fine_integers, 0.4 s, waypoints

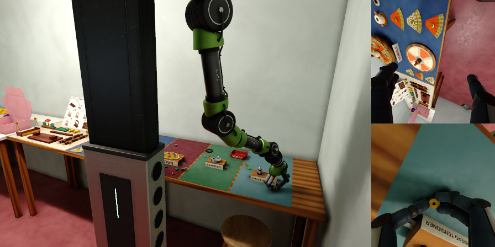R 397 -503 803, 0 0 -100, -59 81 0, 10, tips 0 -15 130, 12 12 132, -12 12 131. L 282 427 1048, 33 34 -88, -94 6 -33, 126, tips 0 75 145, 12 -74 147, -12 -74 147. Base. Camera -689 -454 1441, 89 36 -29, 38 -93 0
39680,-50343,80252,-9782,29846,-24,973,0,-1453,12977,1152,1215,13150,-1151,1244,13093,28152,42728,104787,-18674,18703,117,12610,0,7519,14543,1151,-7410,14652,-1152,-7410,14652,0,0,0

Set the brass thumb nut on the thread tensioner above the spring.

39704,-50376,80967,-9769,29832,-54,0,0,-953,12777,1151,966,12978,-1152,1072,12946,28179,42700,104795,-18673,18703,120,12610,0,7520,14542,1151,-7410,14652,-1152,-7410,14652,-5,-6,0
